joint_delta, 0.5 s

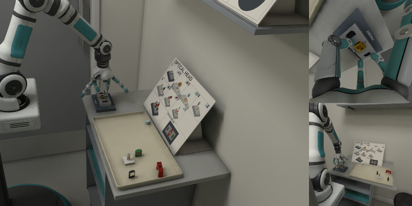R joints -19 15 120 -1 43 -68, 486 145 919, 3 0 -100, 3 100 0, 60, tips 0 -37 146, 113 -36 129, 22 31 146, -22 31 146, -112 -37 129. Torso joints 634. Base. Camera 163 -1301 1808, 33 78 -53, 94 -33 10

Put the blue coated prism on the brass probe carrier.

R579389613491291636469t500521491i497500503m487483493r512483493l502501502 B500500500
